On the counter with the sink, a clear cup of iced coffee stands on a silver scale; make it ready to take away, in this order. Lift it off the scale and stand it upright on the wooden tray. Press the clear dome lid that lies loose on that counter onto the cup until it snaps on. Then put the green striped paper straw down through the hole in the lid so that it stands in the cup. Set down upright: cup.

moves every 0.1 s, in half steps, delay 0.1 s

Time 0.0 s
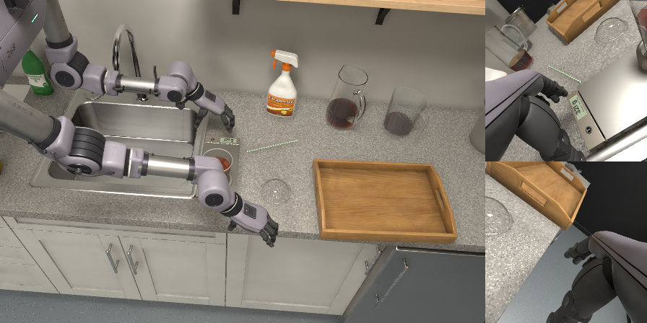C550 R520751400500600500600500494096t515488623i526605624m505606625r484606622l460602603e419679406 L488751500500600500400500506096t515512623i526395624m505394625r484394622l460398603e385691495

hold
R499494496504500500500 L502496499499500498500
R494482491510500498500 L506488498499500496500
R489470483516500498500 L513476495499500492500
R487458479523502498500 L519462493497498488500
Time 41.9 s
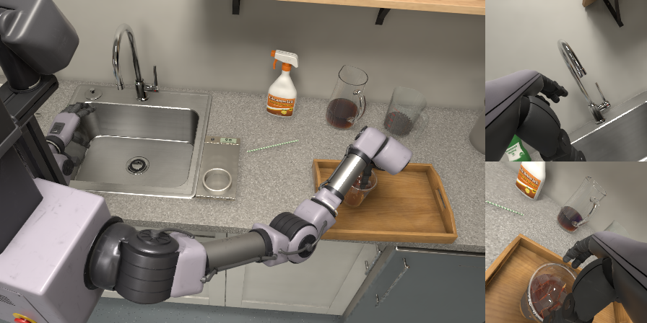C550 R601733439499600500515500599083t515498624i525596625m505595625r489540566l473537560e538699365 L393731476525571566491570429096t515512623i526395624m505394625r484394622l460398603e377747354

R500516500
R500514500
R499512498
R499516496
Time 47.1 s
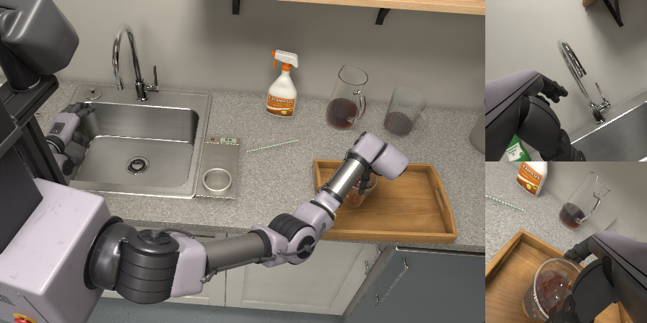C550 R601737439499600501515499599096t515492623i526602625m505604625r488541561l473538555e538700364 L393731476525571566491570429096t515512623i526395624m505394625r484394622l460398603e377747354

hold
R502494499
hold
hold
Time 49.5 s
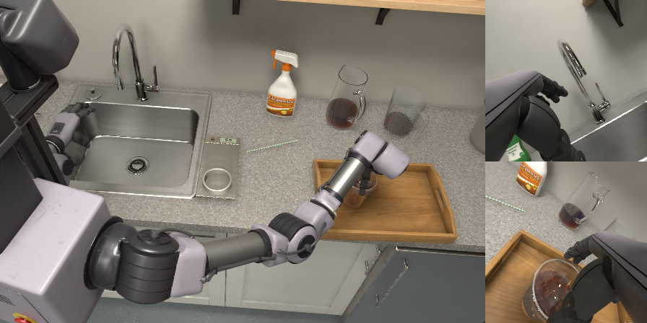C550 R601736438499600500515500599096t515488623i526603625m505606625r488541561l473538555e538700365 L393731476525571566491570429096t515512623i526395624m505394625r484394622l460398603e377747354

R500468500
R500454500t500499500i500501500r500499502l500499502
R500448500r500499504l500499503
R500448500i500501500l500499504
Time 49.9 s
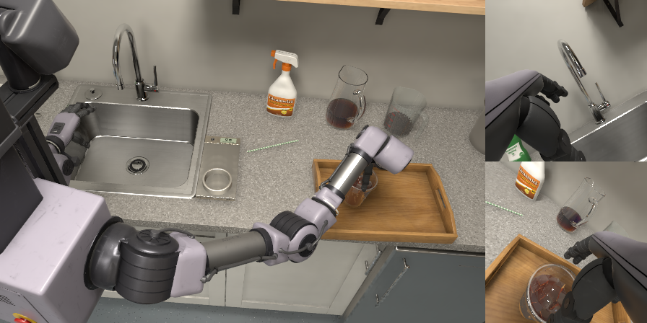C550 R601728438499600500515500599096t515487623i526605625m505606625r489540563l473538556e539698365 L393731476525571566491570429096t515512623i526395624m505394625r484394622l460398603e377747354

R502458499t500501500i500501500r500500503
R502476499
hold
hold
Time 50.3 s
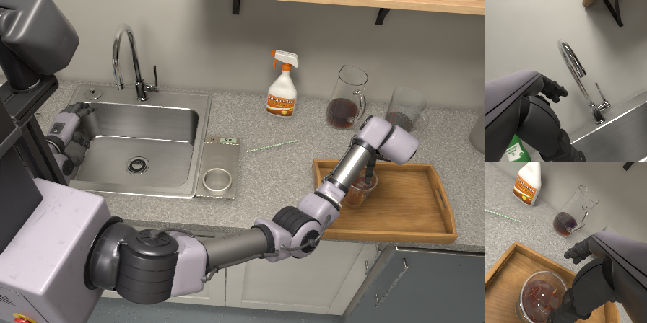C550 R601722438499600500515500599096t515487623i526604625m505606625r489540566l473537559e540695366 L393731476525571566491570429096t515512623i526395624m505394625r484394622l460398603e377747354

hold
Rm500499500
Rm500485500
Rm500453485
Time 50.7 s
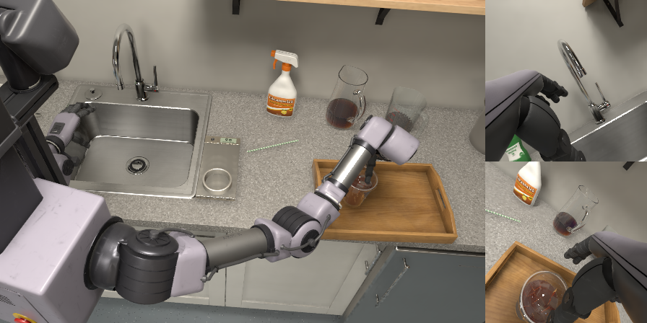C550 R601722438499600500515500599096t515488623i526604625m505602625r489540566l473537559e540695366 L393731476525571566491570429096t515512623i526395624m505394625r484394622l460398603e377747354

Rm500445465
Rm500459453
Rm500483465
hold
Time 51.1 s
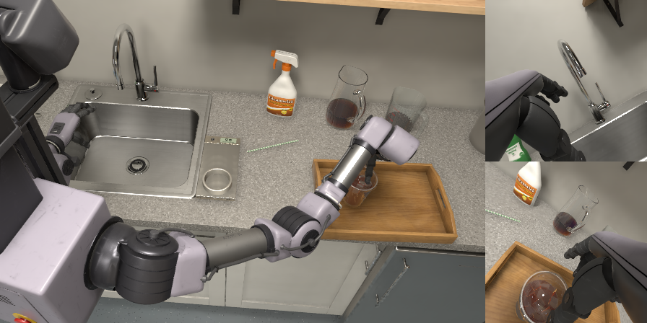C550 R601722438499600500515500599072t515488623i526604625m505545579r489540566l473537559e540695366 L393731476525571566491570429096t515512623i526395624m505394625r484394622l460398603e377747354

Rm500499495
hold
R491504506502500499500t500507502i500496501
R478510515501498497500t500511502i499493501
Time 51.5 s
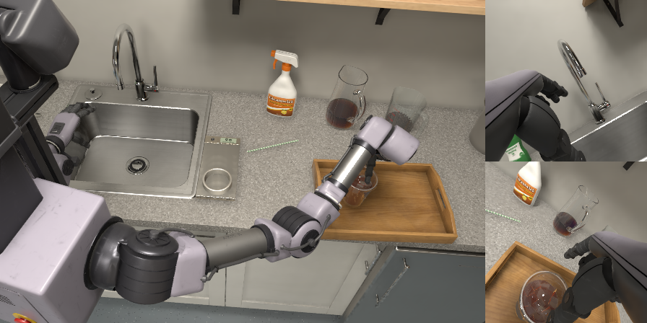C550 R601722439499600501515499599069t515489623i526603625m505544574r489540566l473537559e540696366 L393731476525571566491570429096t515512623i526395624m505394625r484394622l460398603e377747354

R459520527500494496500t500513501i499491500
R444526537500492494500t500510500i499494499
R431534544501490491500i500496498
R422538552500490489500i500495497
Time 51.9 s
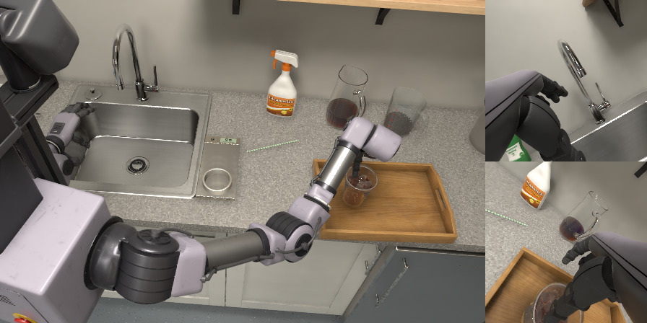C550 R591727446504600501509498600048t515504626i525591626m505544574r489540566l473537559e535704366 L393731476525571566491570429096t515512623i526395624m505394625r484394622l460398603e377747354

R415542557499488487500t500487498i500493493
R412542560499488487500i500491489
R410542561500488489500i499491487
R410542561502488488500i499491491
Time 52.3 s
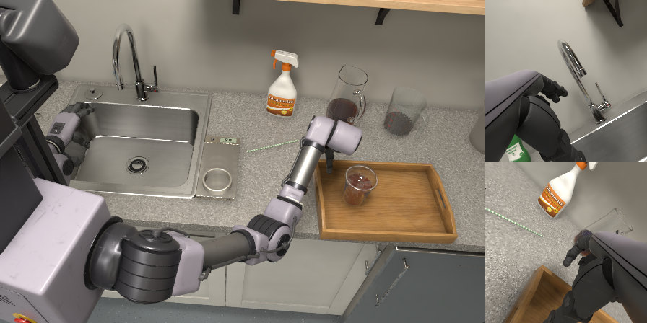C550 R573736458512599501501498600055t515492624i524580614m505544574r489540566l473537559e523714373 L393731476525571566491570429096t515512623i526395624m505394625r484394622l460398603e377747354

R410542561501488487500i499490496
R408544560499486487500i499490499
R409544559499486487500i499490499
R410544561499488487500i499495499
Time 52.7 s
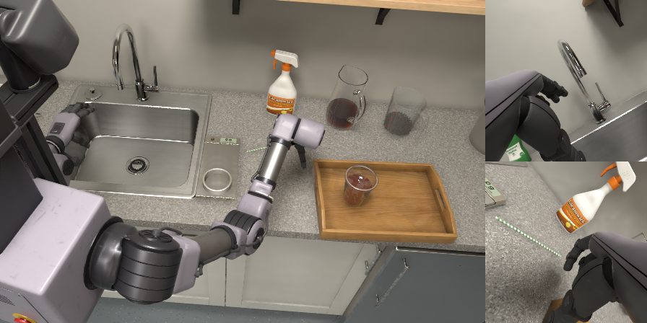C550 R555744470521598503492498600049t515491624i523567610m505544574r489540566l473537559e508719380 L393731476525571566491570429096t515512623i526395624m505394625r484394622l460398603e377747354

R410544561502488488500t500501500
R410544561502488488500t500506501i500498499m500500499r500500499
R416540554500488489500t500502500i500499500m500500499r500500501
R425536549500490489500t500503500i500498501m500499500
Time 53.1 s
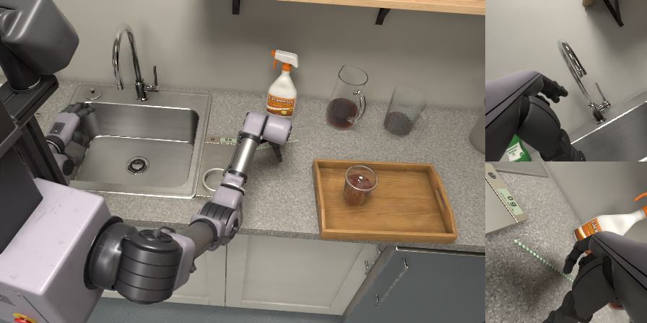C550 R537753483528596506483499599043t515495625i522564609m505544574r489540565l473537559e492721387 L393731476525571566491570429096t515512623i526395624m505394625r484394622l460398603e377747354

R441528541501492491500t500505500m500500501r500500501
R452522532502492493500t500509499
R468514521500494496500t500510495
R485508510t500510491
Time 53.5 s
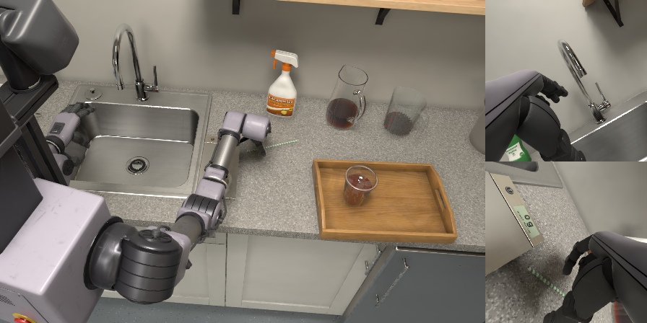C550 R527758489533594507478500598034t515504623i522563610m505543575r489540567l473537559e485719391 L393731476525571566491570429096t515512623i526395624m505394625r484394622l460398603e377747354

Rt500509488
R502500499t500509489
Rt500510493
Rt500510496
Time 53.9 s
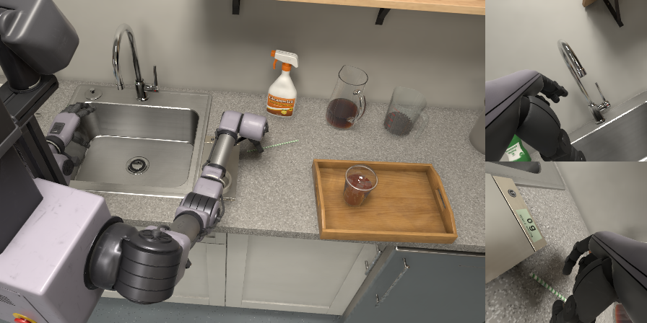C550 R527758490533594508478500598021t515517610i522563610m505544575r489540567l473537559e485719391 L393731476525571566491570429096t515512623i526395624m505394625r484394622l460398603e377747354

Rt500509499
Rt500509499
R500502500t500504500
R500514500t500503500
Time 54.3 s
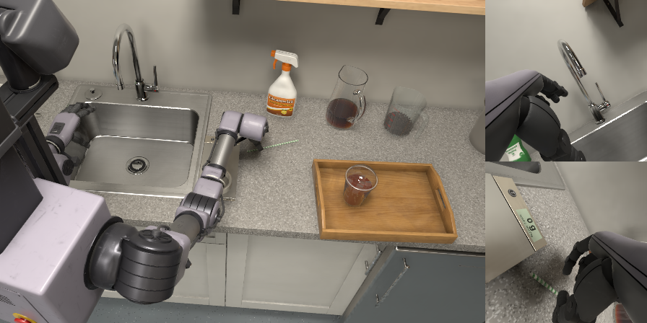C550 R527758490533594508478500598011t516527609i522563610m505544575r489540567l473537559e485719391 L393731476525571566491570429096t515512623i526395624m505394625r484394622l460398603e377747354

R500526500t500502500
R502532499500502500500t500499499i500499499
R502532499t500502498i500496498m500500498r500500498l500501499
R500528500t500502500i500499500m500500499r500500499l500500501
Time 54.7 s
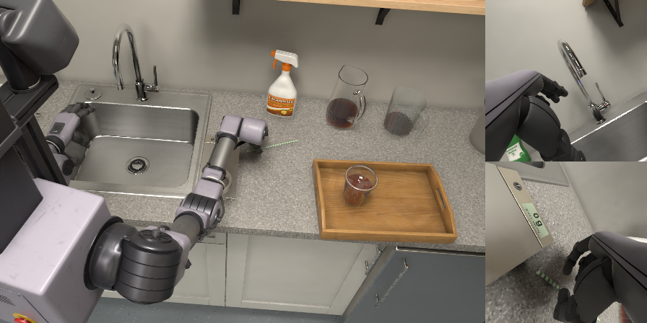C550 R527764490533594507479500598009t516528608i522561609m505544574r489540566l473537559e485719391 L393731476525571566491570429096t515512623i526395624m505394625r484394622l460398603e377747354

R500526500t500502500i500499500l500501500
R500522500t500501501i500502501m500500501r500500501l500500501
R500520500
R500514500
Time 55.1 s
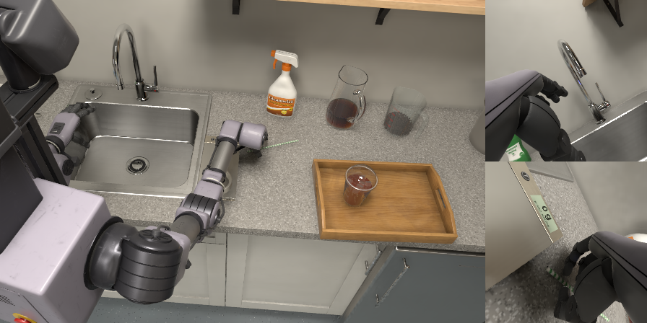C550 R527769490533594507479500598007t516530608i522562609m505544574r489540566l473538559e485719391 L393731476525571566491570429096t515512623i526395624m505394625r484394622l460398603e377747354

hold
hold
Ri500502501
Rt500502500i500500501
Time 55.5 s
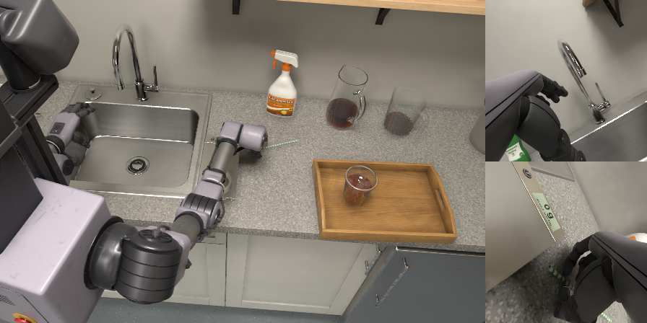C550 R527769490533594507479500598007t516530609i522561609m505544574r489540566l473538560e485719391 L393731476525571566491570429096t515512623i526395624m505394625r484394622l460398603e377747354

Rt500505500i500496501
Rt500505500
Rt500504500i500496501
Rt500503500i500495500
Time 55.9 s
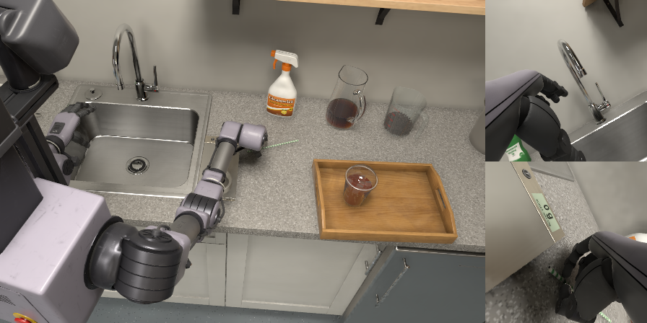C550 R527769490533594508479500598001t516535609i522558609m505544574r489540566l473538560e485719391 L393731476525571566491570429096t515512623i526395624m505394625r484394622l460398603e377747354

Rt500503500i500495500
Rt500503500i500495500
Rt500504500i500496501
Rt500499499i500501500
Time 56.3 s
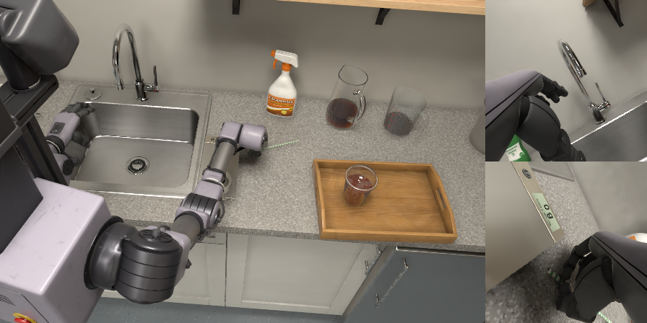C550 R527769490533594508479500598000t516537609i521553610m505544574r489540566l473538560e485719391 L393731476525571566491570429096t515512623i526395624m505394625r484394622l460398603e377747354

Rt500502498i500498498m500500499r500500499l500500499
Rt501504497i500497497m500500497r500500497l500500497
hold
Ri500497499m500500497r500500497l500500497
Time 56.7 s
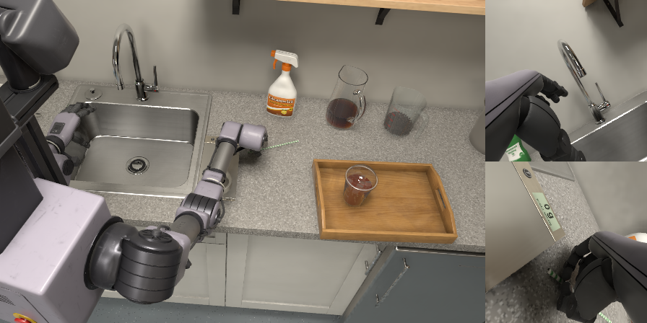C550 R527769490533594507479500598000t516537608i521553608m505544572r489540564l473538557e485719391 L393731476525571566491570429096t515512623i526395624m505394625r484394622l460398603e377747354

R499500498m500500497r500500497l500500498
R499494498m500500497l500500498
R500488500m500500497r500500497l500500498
R500480500t500502499i500498499m500500497r500501498l500501498
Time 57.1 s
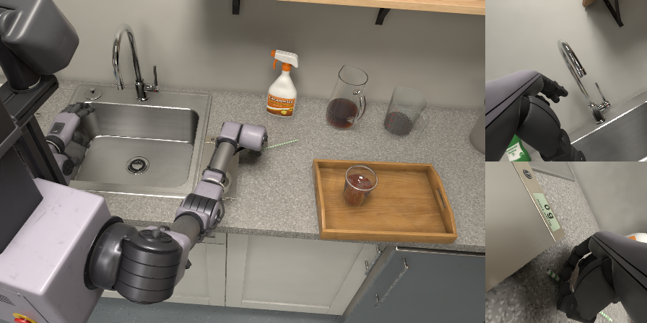C550 R527768490533594507479500598000t516538608i521553609m505544568r489540560l473538555e485719391 L393731476525571566491570429096t515512623i526395624m505394625r484394622l460398603e377747354

R501478502l500501499
R500472500m500501500r500501500l500501500
R500462500m500500501r500500501l500500501
R502444499
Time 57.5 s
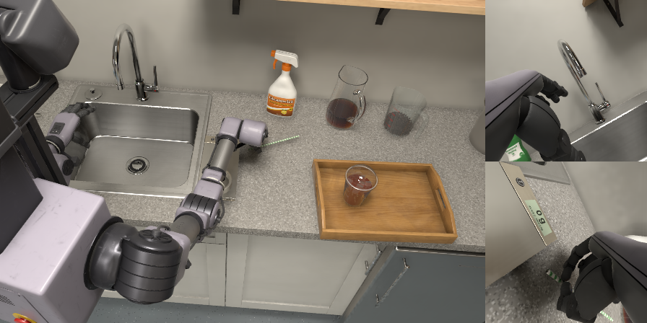C550 R527762490533594507479500598000t515538608i521553609m505544567r488541560l473539554e485719391 L393731476525571566491570429096t515512623i526395624m505394625r484394622l460398603e377747354

R507428497501502502500
R518410491504506509500
R526398483504510516500
R533392481505512519500
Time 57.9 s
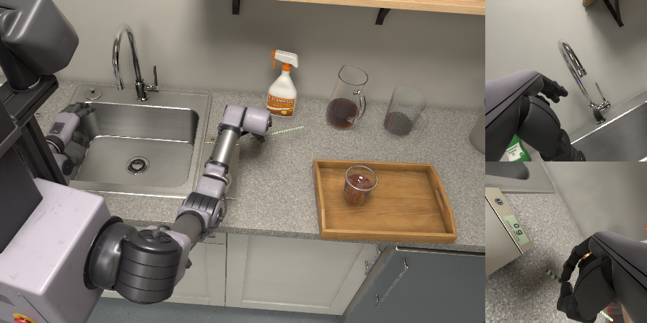C550 R530746488528596508482497598000t515538608i521553609m505544567r488541560l473539554e488718391 L393731476525571566491570429096t515512623i526395624m505394625r484394622l460398603e377747354

R537384479506514521500
R536388477504514522500t501503499i500497498m500500499r500500499
R534386478504512522500i500496498l500501499
R534388478506512521500t501504499m500501498r500501498
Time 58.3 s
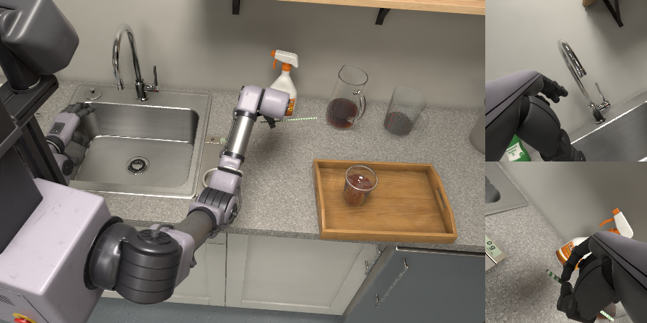C550 R536722483515598510493491599000t515538608i521552609m505544567r488541559l473539554e498712393 L393731476525571566491570429096t515512623i526395624m505394625r484394622l460398603e377747354

R536388477506514521500l500501498
R536386477506514521500t501503499i500498499m500500499l500500499
R537388479506514521500m500500501r500500501
R538388476506514521500l500499501
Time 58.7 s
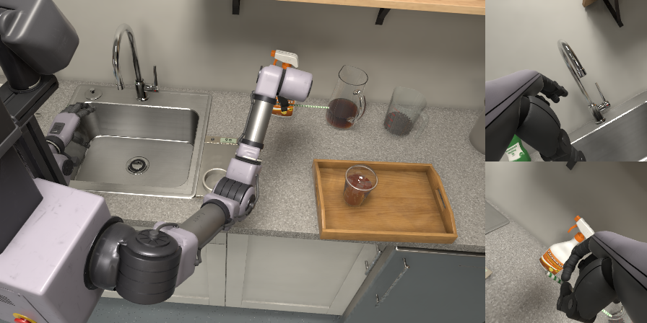C550 R543699479501599514504486599000t516537609i521552609m505544566r488542558l472539553e508702394 L393731476525571566491570429096t515512623i526395624m505394625r484394622l460398603e377747354

R539396474507514523500m500500502r500499502l500499502
R546406469508516527500
R550430468508518531500
R553458466509520533500
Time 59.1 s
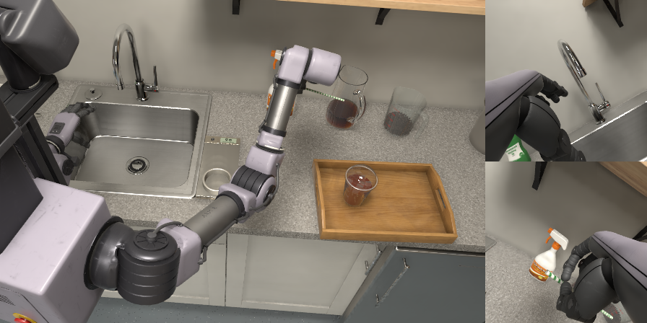C550 R551680473485597520518482597000t516537609i521552609m505544567r488541560l473538554e519692392 L393731476525571566491570429096t515512623i526395624m505394625r484394622l460398603e377747354

R556480463511522532500
R556496461511522532500
R556502461511522534500
R554502464511520534500
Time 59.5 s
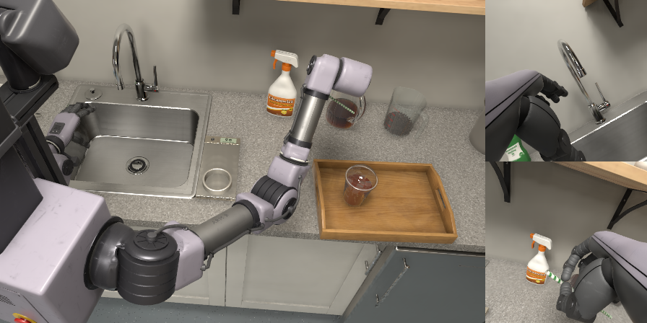C550 R562677466467589531537482591000t516538609i521552609m505544568r488541560l473538554e531692381 L393731476525571566491570429096t515512623i526395624m505394625r484394622l460398603e377747354

R554504464511520532500
R556504461511522532500
R556504461511522532500
R554504462511522534500
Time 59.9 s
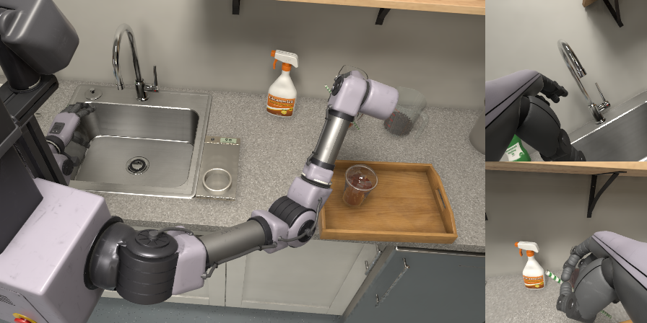C550 R573677459453577543554487583000t516538609i521552609m505544568r488541560l473538554e540693367 L393731476525571566491570429096t515512623i526395624m505394625r484394622l460398603e377747354

R554508464511522534500
R554512462511522532500
R554514462511522532500
R552516462511520532500
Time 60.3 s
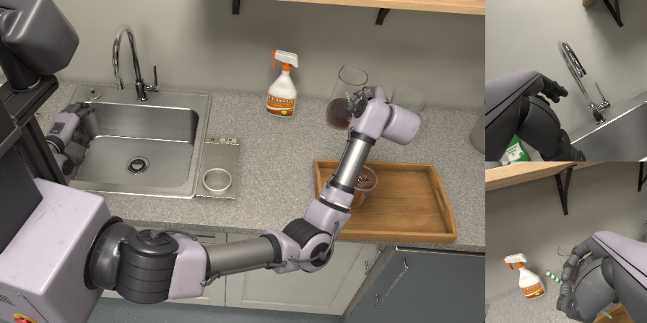C550 R584679451444561556568495573000t516538609i521552609m505544568r488541560l473538554e546693353 L393731476525571566491570429096t515512623i526395624m505394625r484394622l460398603e377747354

R552518462511520532500
R554520462509522533500
R550518463511522532500
R546518465510520531500
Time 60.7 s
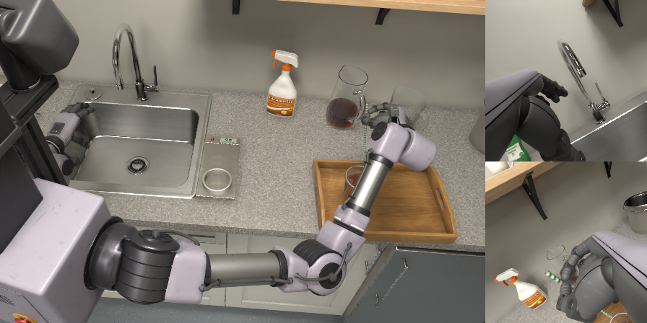C550 R594682444441543569578508562000t516538609i521552609m505544568r488541560l473538554e550692341 L393731476525571566491570429096t515512623i526395624m505394625r484394622l460398603e377747354

R540514469508516525500
R534510476506514521500
R526508483504512516500
R513506490503506507500
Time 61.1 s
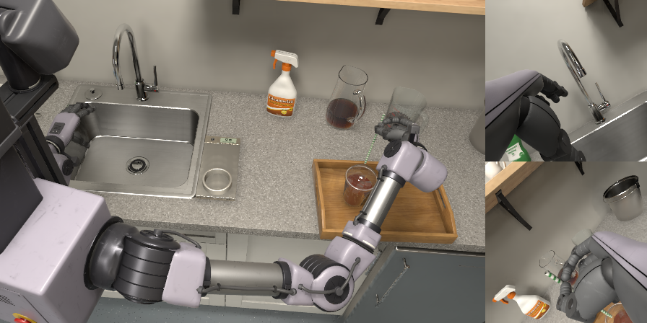C550 R601684439443530576582518554000t516538609i521552609m505544568r488541560l473538554e551691334 L393731476525571566491570429096t515512623i526395624m505394625r484394622l460398603e377747354

R505502496501502502500
hold
R498500501
R498502501
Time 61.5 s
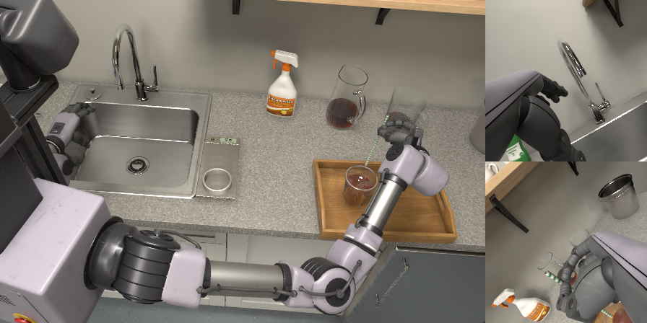C550 R602684439443529577582518554000t516538609i521552609m505544568r488541560l473538554e551690333 L393731476525571566491570429096t515512623i526395624m505394625r484394622l460398603e377747354

R498514501499500498500
R499528503499500496500
R499532503499500496500
R501530502
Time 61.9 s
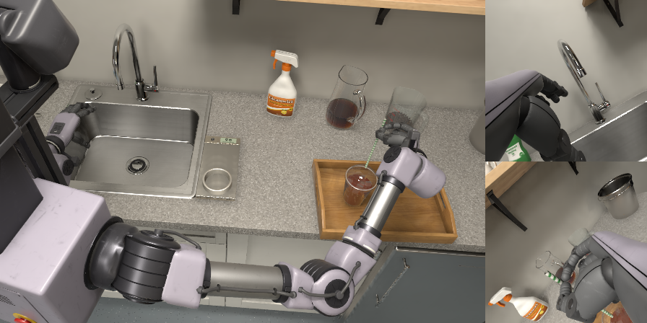C550 R601688439444531577583517553000t516538609i521552609m505544568r488541560l473538554e551692333 L393731476525571566491570429096t515512623i526395624m505394625r484394622l460398603e377747354

R502526499
R500526500
R500530500
R500536500
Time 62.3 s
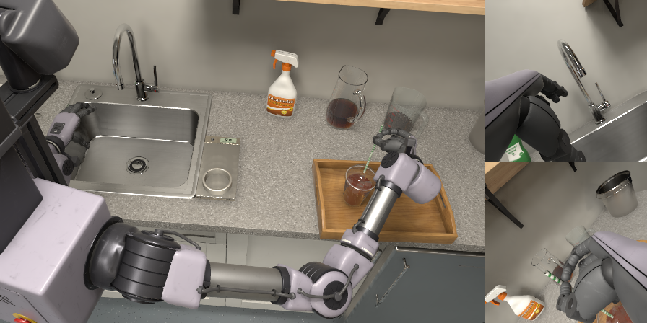C550 R602694439444531577583517553000t516538609i521552609m505544568r488541560l473538554e550694332 L393731476525571566491570429096t515512623i526395624m505394625r484394622l460398603e377747354

R500546500
R500558500
R498570501
R500574500
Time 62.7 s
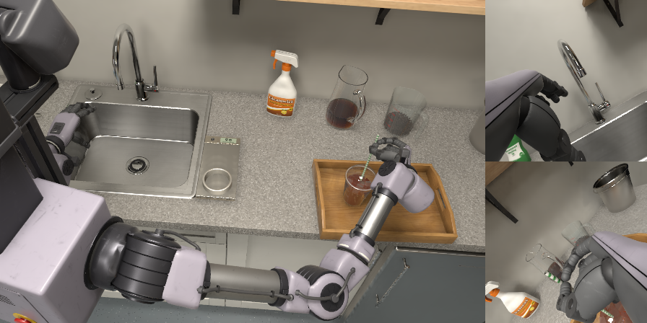C550 R602705439444531577583517553000t516538609i521552609m505544568r488541560l473538554e548697332 L393731476525571566491570429096t515512623i526395624m505394625r484394622l460398603e377747354

R500574500t500503498
R500570500
R500558500
R500546500
